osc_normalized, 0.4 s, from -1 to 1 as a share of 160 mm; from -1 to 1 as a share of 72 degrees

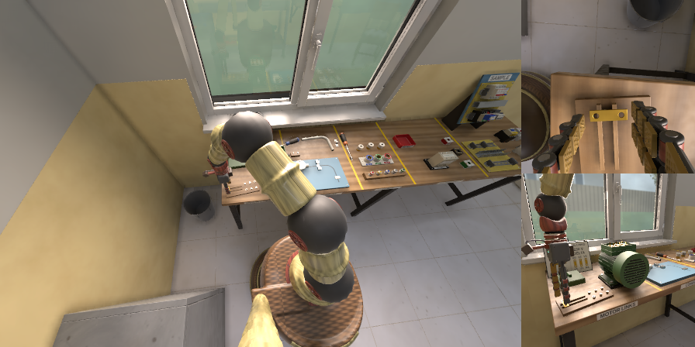R 512 325 56, -1 0 -100, 99 12 -1, 54. Camera 46 189 950, 51 -6 -86, -11 -99 0

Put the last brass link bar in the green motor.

[0.002, -0.001, -0.064, 0.000, 0.000, 0.000, 0.19]
